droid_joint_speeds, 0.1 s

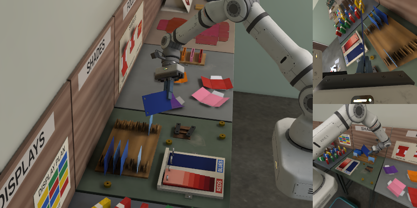R joints 33 53 82 35 81 73, 571 -185 180, -8 72 -69, 81 -35 -46, 2. Torso joints 603. Base. Camera 413 1366 1067, 11 -85 -51, -99 -16 5

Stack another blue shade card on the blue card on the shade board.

[0.06, -0.08, 0.54, 0.29, -0.02, 0.25, 1.00, 0.000, 0.000, 0.000, 0.00]
